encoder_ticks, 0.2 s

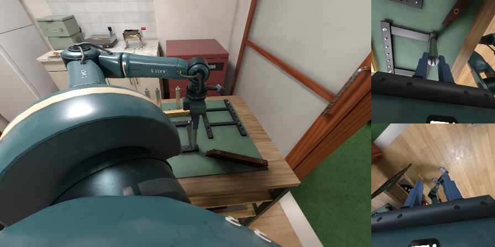R joints 143 73 -128 106 -73 99 -104, 388 -391 322, 0 1 -100, -73 -68 0, 46. L joints 46 92 -50 123 -91 86 5, 326 397 177, 0 0 -100, -45 -89 0, 22. Torso joints 466. Base. Head 57 43. Camera 74 70 559, 40 62 -68, 84 -54 0
3678,2882,587,3258,1221,3174,869,46,2575,3093,1475,3453,1010,3026,2108,22,466,0,0,2048,2699,2537

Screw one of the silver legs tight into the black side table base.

3678,2882,586,3257,1221,3174,868,46,2571,3090,1479,3452,1009,3028,1950,0,466,0,0,2048,2698,2537
